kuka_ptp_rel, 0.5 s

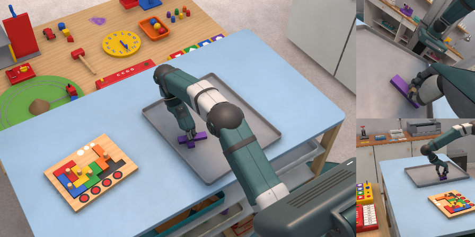R joints 16 55 60 101 -169, 554 -146 37, -4 -13 -99, -91 42 -2, 7, tips 15 34 124, 24 55 126, 7 57 126. Torso joints 490. Base. Camera -84 586 1277, 44 -47 -77, -73 -69 0

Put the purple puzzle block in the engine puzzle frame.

PTP_REL {A1 -0.04, A2 -1.67, A3 -0.79, A4 2.33, A5 0.73}
GRIP(0.0)
